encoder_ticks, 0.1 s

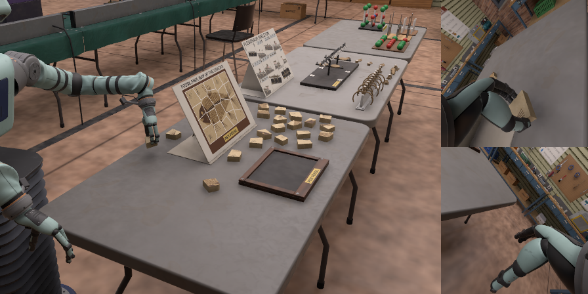R joints 20 26 9 133 68 -130 66, 451 -300 106, 0 0 -100, 100 -9 0, 81, tips 13 -10 103, 18 89 104, 3 90 105. L joints 8 63 8 102 113 -84 -19, 442 406 67, 0 1 -100, -64 77 0, 41, tips 13 -11 104, 17 -65 105, 3 -63 105. Torso joints 182. Base. Camera 968 -1031 771, -16 88 -44, 98 19 2
2272,2341,2149,3558,2821,565,2793,81,13,-10,103,18,89,104,3,90,105,2139,2766,2143,3212,3328,1091,1832,41,13,-11,104,17,-65,105,3,-63,105,182,0,0,2048

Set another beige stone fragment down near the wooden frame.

2272,2341,2149,3558,2822,564,2794,81,13,-10,103,18,89,104,3,90,105,2231,2746,2055,3230,3251,1118,1936,26,14,-28,101,17,-52,103,3,-58,104,181,0,0,2048
